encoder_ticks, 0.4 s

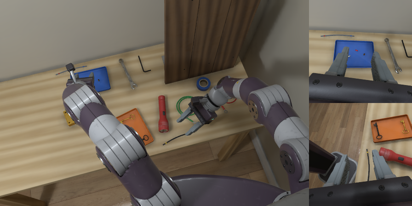R joints -23 48 49 53 -124 -61 -145, 363 118 150, -45 59 -67, 80 60 -1, 50. L joints 46 49 41 62 120 29 32, 531 535 161, 74 15 -66, 20 -98 0, 50. Torso joints 800. Base. Camera -28 159 1255, 39 7 -92, 10 -99 -3
1783,2594,2602,2652,635,1355,395,50,2566,2602,2516,2755,3414,2377,2414,50,800,0,0,2048

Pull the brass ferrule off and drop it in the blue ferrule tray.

done
